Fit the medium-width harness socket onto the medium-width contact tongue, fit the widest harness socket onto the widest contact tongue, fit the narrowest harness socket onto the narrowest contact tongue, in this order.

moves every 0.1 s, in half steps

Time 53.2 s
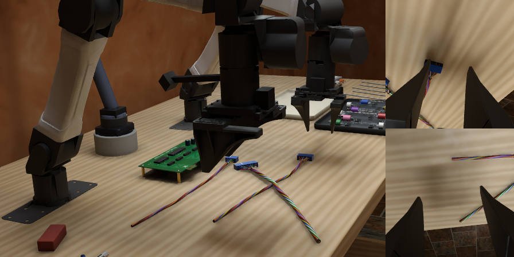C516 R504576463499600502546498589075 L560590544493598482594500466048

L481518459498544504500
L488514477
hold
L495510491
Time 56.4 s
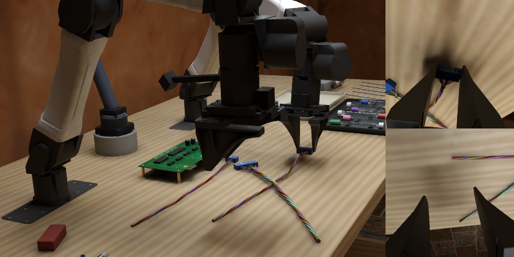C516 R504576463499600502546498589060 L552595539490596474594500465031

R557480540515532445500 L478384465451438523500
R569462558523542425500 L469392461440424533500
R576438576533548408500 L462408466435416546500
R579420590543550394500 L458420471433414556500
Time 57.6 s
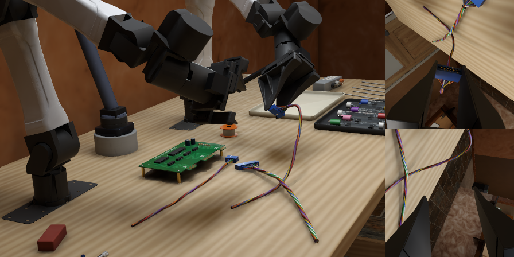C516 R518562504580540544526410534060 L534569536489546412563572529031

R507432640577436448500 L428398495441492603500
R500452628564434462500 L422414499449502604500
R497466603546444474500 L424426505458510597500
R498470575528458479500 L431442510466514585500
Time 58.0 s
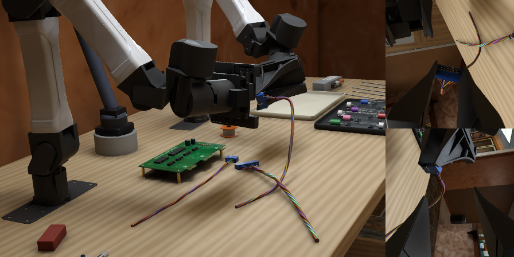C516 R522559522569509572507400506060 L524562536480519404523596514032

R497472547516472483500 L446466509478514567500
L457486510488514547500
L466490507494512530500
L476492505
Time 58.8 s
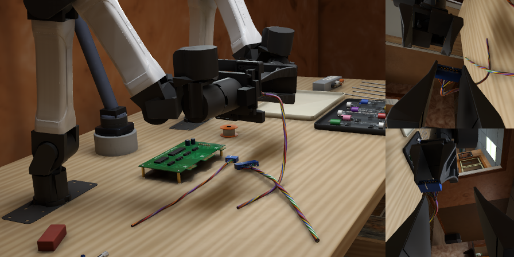C516 R521556527562500579501400499060 L518558537473503404495600505032

R504492506503494493494
R506492507507492490500 L487512505
R514504508512490488500
R522518509515490489500
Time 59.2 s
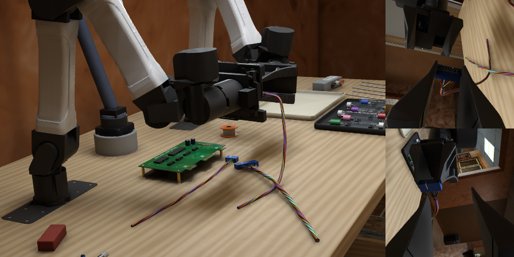C516 R521557527561498579500400498054 L518558537473503404495600505032

R533528514516494494500
R542530520514498497500
R539514530511500496500
R536500533
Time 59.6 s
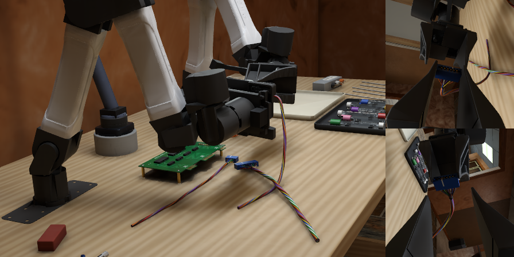C516 R526564529559494580502400491054 L518558537473503404495600505032

R528492527506502492500
R520492519503502493500
hold
hold
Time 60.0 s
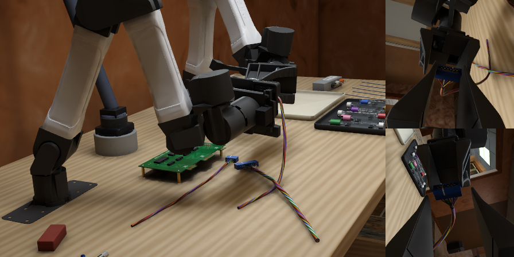C516 R528564533558492581500401489054 L518558537473503404495600505032

hold
R512496503502502496460
R512496503502502496460
R512496503502502496460
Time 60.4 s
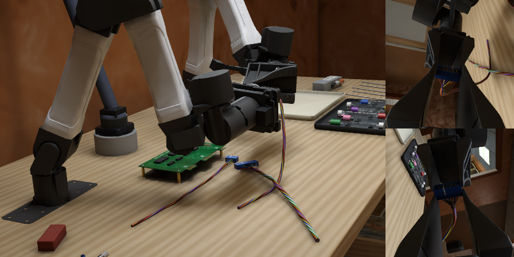C516 R528564533559492581500401489031 L518558537473503404495600505032

R512496503502502496469
hold
hold
L488514503502504505512
hold
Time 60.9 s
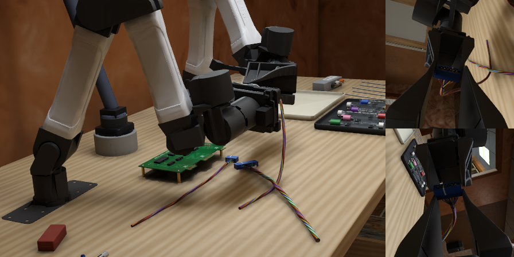C516 R528564533559492580500401489031 L518558537473503404495600505036

hold
hold
L491512516504504502500
L495508533504504500500
R509506495498508504500 L504516556510500498500
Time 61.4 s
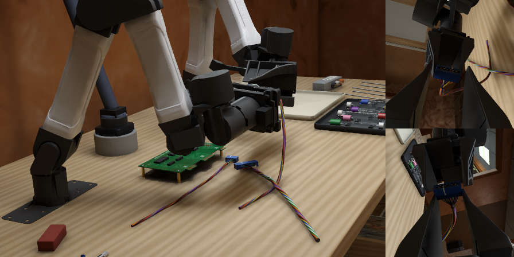C516 R528564533559492580500401489031 L518558537473503404495600505043

R505526483491518516500 L512530579519494495500
R495550472480530531500 L527546601533482490500
R477574462468542549500 L540570619550466484500
R452586455454546563500 L546582626567458474500
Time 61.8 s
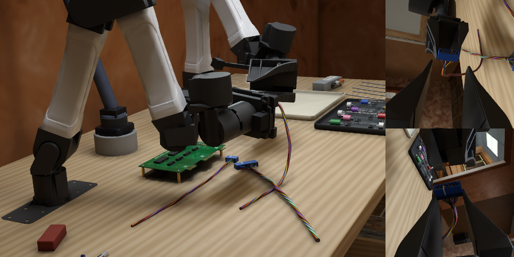C516 R528567532563498578506400492031 L522559546479509403498599510043

R429600443436548573500 L553580629582454466500
R415606440423544578500 L557576627592458459500
R409600439412534580500 L556568624599468456500
R404592439404522581500 L555562619606482456500
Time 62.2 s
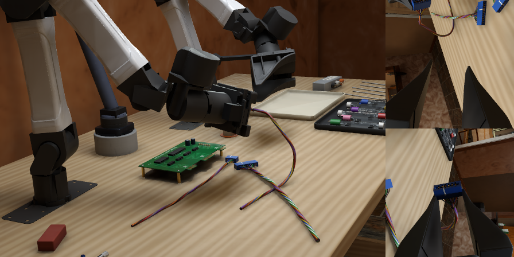C516 R522570526575526560525404512031 L531564561503537407508593537043

R408576441400510581500 L550570622614496462500
R412562441398498580500 L542578625622508469500
R410560440400486581500 L541576628626518475500
R406560436402478582500 L538566625624528479500
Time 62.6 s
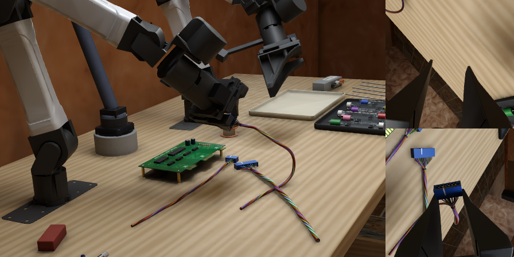C516 R514575520563570533553429547031 L541570574520573435522561576043

R405560431403472585500 L536550620620536484500
R410556435408466583500 L536532604608540487500
R422544443413462576500 L537522586593540492500
R439534454426462562500 L533516564573534497500
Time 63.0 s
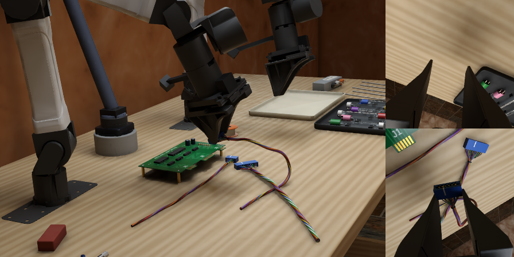C516 R508581515538592511561466571031 L547576584519593468535524591043

R458536467443468547500 L525510543555526499500
R470546478460478533500 L517506527537520500500
R481556488474490519500 L511500515
R487554494485498509500
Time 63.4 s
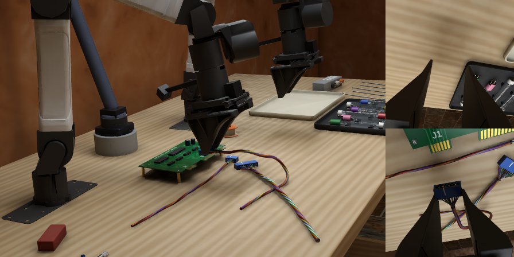C516 R503587512517598491554499584031 L550578589517598490545501589043

R485548496491500507500
R483542495493502506500
hold
hold
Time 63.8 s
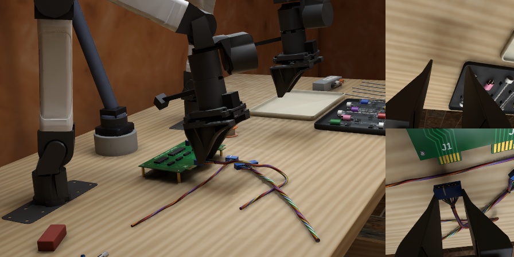C516 R500592512514598488553503585031 L550578590516598492546500589043

hold
hold
R504510506500496496500
R506506516504490491500
R506508522507488490500
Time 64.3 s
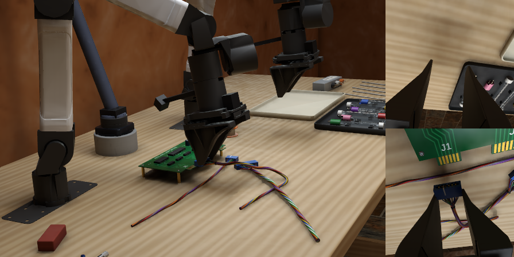C516 R501592512515598488553502585031 L550578590516598492546499589043

R504510526507486488500
R502510527507486488500
R500508526
R501506522505490489500
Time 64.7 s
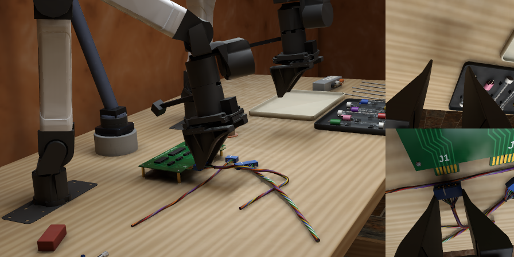C516 R500595514517598491549500587031 L550578590516598492546499589043

R505502519504492491500
R504500515
hold
hold
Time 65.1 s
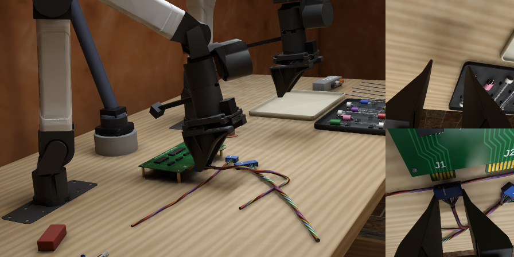C516 R500596516518598491548499588031 L550578590516598492546499589043

hold
R501496509
hold
R499496508503494497500
R487496510506492502500
R478494510508488508500
R474496511507488509500
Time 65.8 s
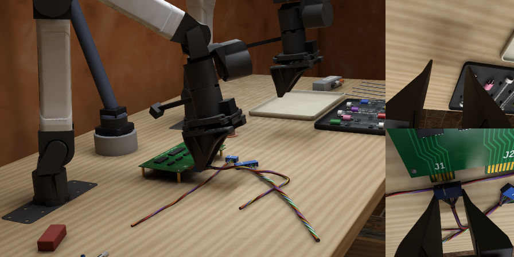C516 R500596516518598492547498588031 L550578590516598492546499589043

R471496512506490511500
R460496511507494514500
R449498513507496520500
R425510512506496531500
R404522511506496542500
R400526510506496546500
R397528508504496547500
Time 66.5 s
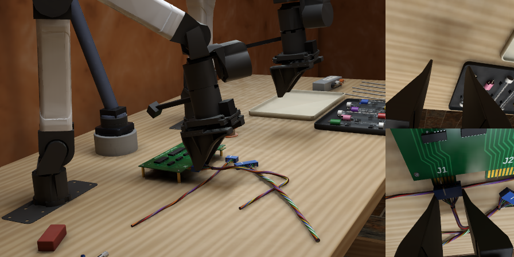C516 R498596517515599494545499589031 L550578590516598492546499589043

R386524497500494552500
R376520486493494556500
R375510481492496555500
R382498482491500551500
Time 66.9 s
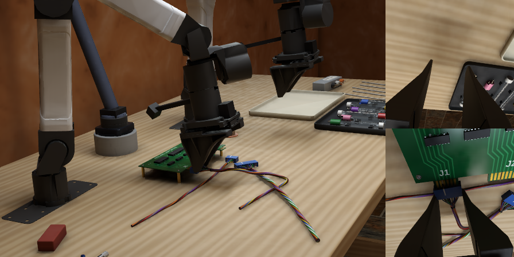C516 R497597516514599493545500590031 L550578590516598492546499589043

R394498489496506546500
R404498496498510540500
R407500499
hold
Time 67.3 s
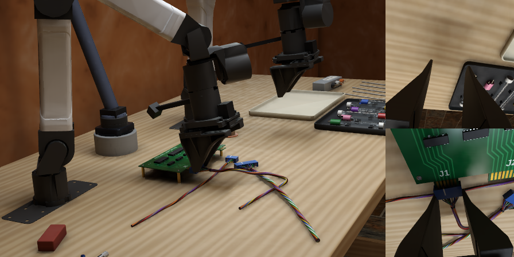C516 R497597516513599492548500588031 L550578590516598492546499589043

R408500497501504539500
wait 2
R387500519514502548500
R362498537528504556500
R320490545531508574500
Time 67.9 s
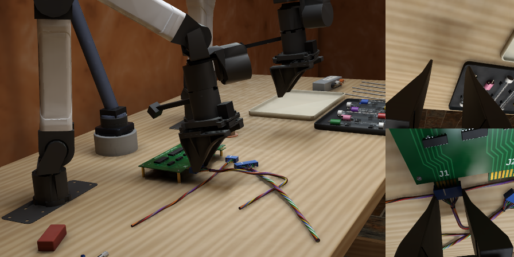C516 R497597516513599493549500587031 L550578590516598492546499589043

R278480551532510594500
R259472549522508607500
R247464546515506617500
R247464548517498618500
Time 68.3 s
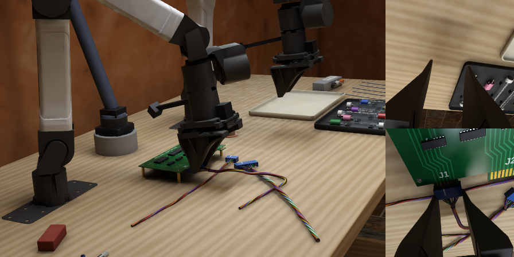C516 R495597517512599493551500586031 L550578590516598492546499589043

R250466550526486613500
R263468546529484606500
R277474544530486598500
R329484533523492573500
R385494520514494548500
R435496509508498527500
R473496502502498510500
R480496500501498507500
R478496499
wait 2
R507494494498500495500
R533492488496502485500
R540492487494502482500
R535492489
R517494496498500490500
R499496502500498500500
R497498503
R495498502
hold
R496498500500500500500
hold
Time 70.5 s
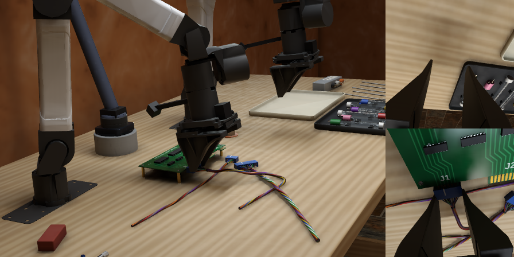C516 R496597517513599492551500586031 L550578590516598492546499589043

R497498501500500500533
hold
hold
hold
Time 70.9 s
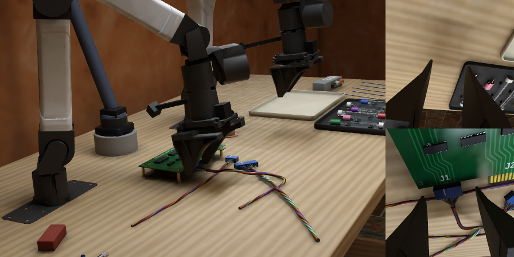C516 R496597517513599492551500586064 L550578590516598492546499589043

R496494498
R495478496
R498462490500502500500
R504450491497514503500
R519442495495530502500
R549444512494552499500
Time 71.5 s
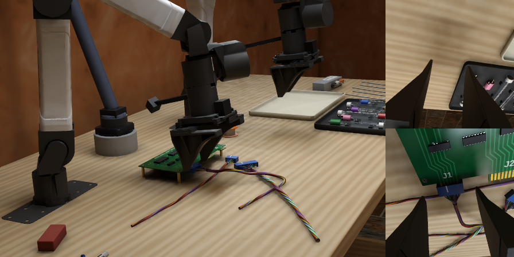C516 R496595516511599491552502586064 L550578590516598492546499589043

R571460528493572497500
R581486544492588499500
R584510553491596501500
R581520559490594502500
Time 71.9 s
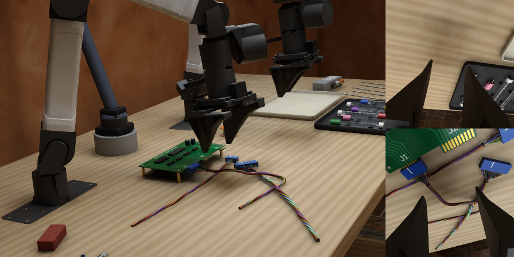C516 R507588521512598488573499569064 L550578590516598492546499589043

R580522558491586501500
R570518545492568499500
R554514532
R532510518
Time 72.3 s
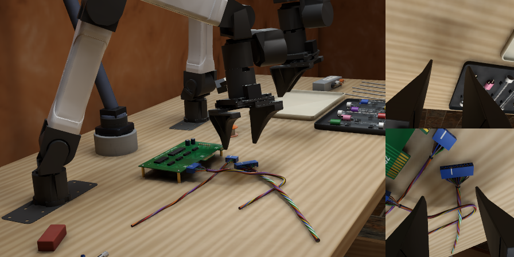C516 R519590530508598483592499538064 L550578590516598492546499589043

hold
R506506502495510502500
R500506500
R500508500497504503500
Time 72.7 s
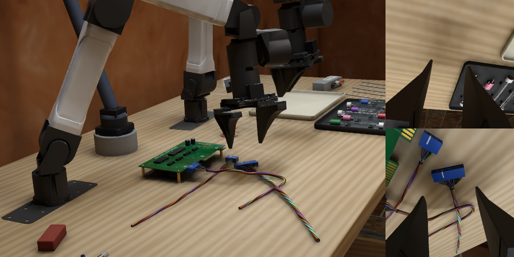C516 R521591531507598482595499532064 L550578590517598492546499589043

R504522500501504503500
R509538499506504502500
R509558499506506502500
R506576501
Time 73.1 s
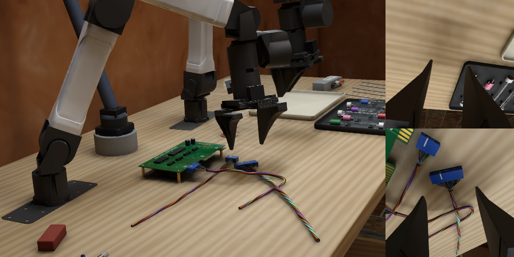C516 R522592531507598483595498531064 L550578590517598492546499589043

R498584499504506506500
R494580499503504508500
R496560500
R499544502503504503500
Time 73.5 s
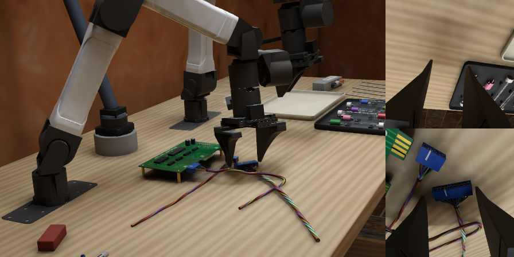C516 R521601531504598483595501531064 L550578590517598492546499589043

hold
hold
hold
R496522498
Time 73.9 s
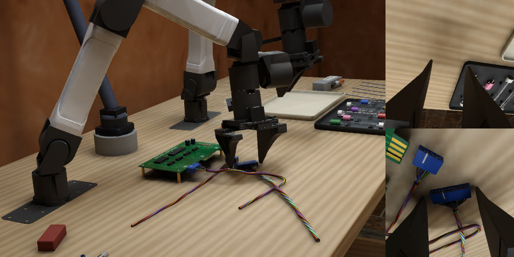C516 R521601531505598483595500530064 L550578590517598492546499589043

R496522498502504505460
R494522498502504505460
R494522498502504505460
R494522498502504505490
R494522498502504505490
R494522498502504505490
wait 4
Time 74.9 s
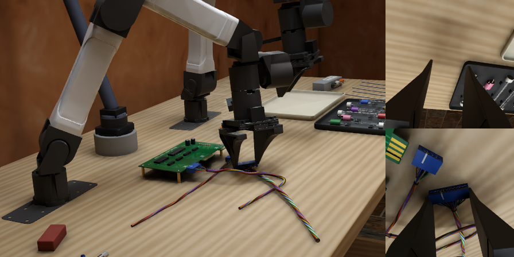C516 R521601531505599484595500530047 L551578590517598492546499589043

R493484497501502503500
R491448496502496501500
R488420497503482499500
R485398500505462498500
R478402506508430492500
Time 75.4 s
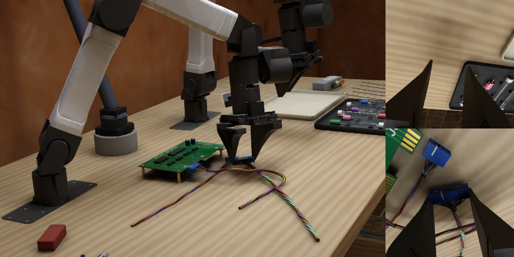C516 R520597530504599484593502536047 L551578590517598492546499589043

R466420514509400489500
R450454511507386490500
R436486507505384493500
R436506507503404499500
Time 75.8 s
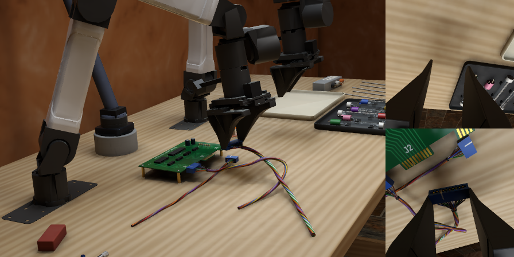C516 R513590530513599490570499572047 L551578590517598492546499589043

R451510507504430500500
R475500509
R492492509505474493500
hold
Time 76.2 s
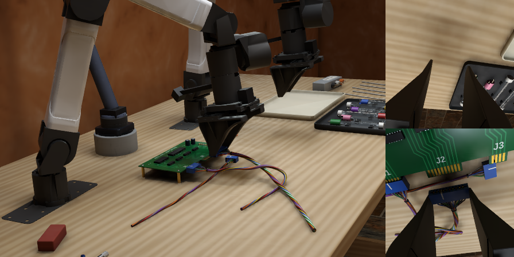C516 R508592530512599492553500585047 L551578590517598492546499589043

hold
hold
R504494506502494490500
R507498503498496488500
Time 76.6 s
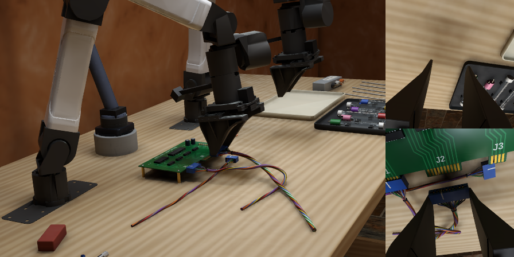C516 R508592530513599492552500586047 L551578590517598492546499589043

R505504504497494488500
R504508506497492488500
R502508505497492488500
R500506504
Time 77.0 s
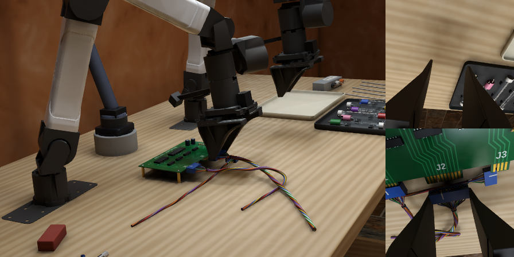C516 R507595531514599491550501586047 L551578590517598492546499589043

R501502503498494488500
R503496503498494488500
R505492504
R505490504
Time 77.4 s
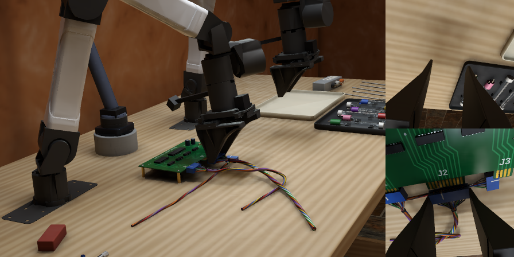C516 R507597531515598491549500587047 L551578590517598492546499589043

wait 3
R489492504502494501500
R479496508506494507500
R476496509507494509500
R471496512507494509500
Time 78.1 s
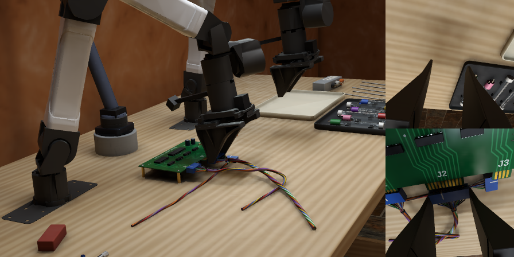C516 R507597531515599492549500587047 L551578590517598492546499589043

R463496510507494514500
R449498508507494520500
R423502497501492533500
R400506484496492544500
R388506476492494549500
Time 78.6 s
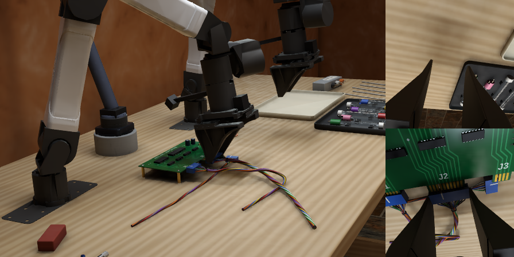C516 R505597531512599492548501588047 L551578590517598492546499589043

R384506472490498550500
R393504480491502546500
R404502491495506541500
R407502495496506540500
hold
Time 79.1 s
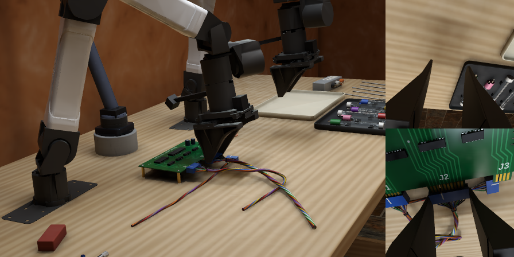C516 R504597531512599492550501586047 L551577590517598492546499589043

hold
R367496511510500552500
R323490527521498568500
R274476536525502589500
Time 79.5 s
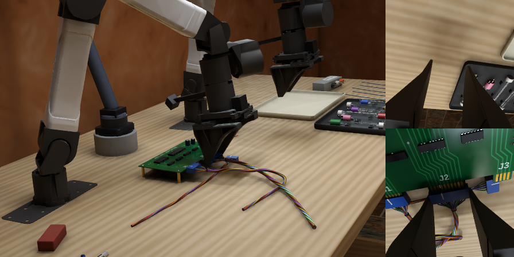C516 R504597531512599492551501586047 L551577590517598492546499589043

R230464546525506611500
R219452552516506624500
R214444558512502635500
R213444560517488633500
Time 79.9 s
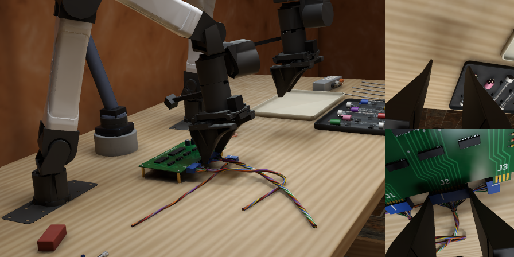C516 R502597532511599492555500584047 L551577590517598492547499589043

R221448557526476628500
R226452557531474620500
R244458554532476609500
R302474541523484584500
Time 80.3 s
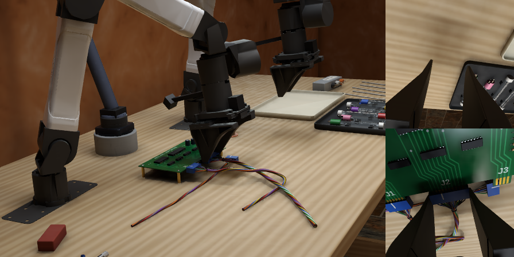C516 R502597533510599492551501586047 L551577590517598492546499589043

R371490527514492554500
R429496513507498529500
R475500502502500510500
R484500502499500506500
R482500501
R481500503501500507500
hold
hold
R509498495498502495500
R535496489496504485500
R542494488494504482500
R537494490
R519496495497500492500
R504498500501500498500
R500498500500498500500
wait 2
R500498500500500500517
hold
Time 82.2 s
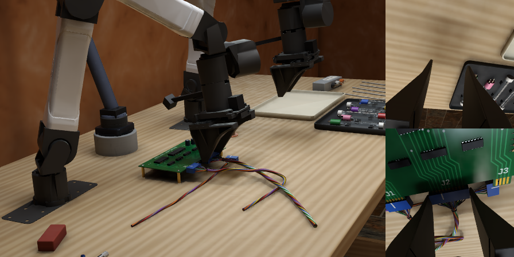C516 R504597532513599492552500585049 L551577590517598492547499589043

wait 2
R501494498 L503500499504504500500
R501476492500498500500 L494502493508514501500
R499454487500496500500 L482504481512528503500
R500432480502494501500 L464508456516550503500
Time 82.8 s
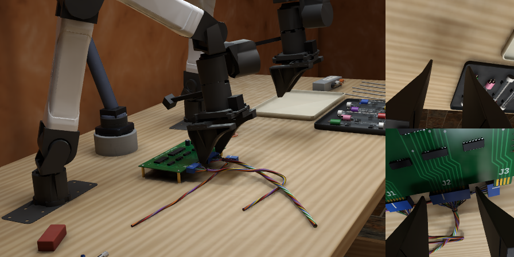C516 R503596532512599491552501585064 L550578589516598493549499587043

R501414472503490499500 L448512432520568504500
R489418445503488497500 L437514414522584505500
R471432416503486499500 L430518405525594507500
R461448388503484497500 L428520399527600507500
